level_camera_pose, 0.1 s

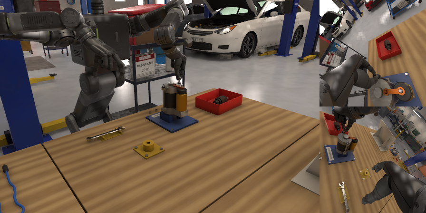R -198 231 871, 0 100 0, 97 0 -23, 92, tips 15 -7 124, 24 100 125, 6 100 125, -10 40 66, -22 39 59. L 87 301 1071, 0 100 0, -55 0 -83, 1, tips 15 -35 124, 16 -58 126, 7 -45 63, -10 -43 56, -22 -42 51. Base. Camera 1312, -1 39 92, 100 2 0
R451558468500600500597500477092t500500500i500500500m500500500r500500500l500500500 L522575518500600500445500417001t500500500i500500500m500500500r500500500l500500500 B500500500

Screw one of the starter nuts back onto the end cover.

R450558468 L522575518500600500445500417000t501487496i502514494l501501500
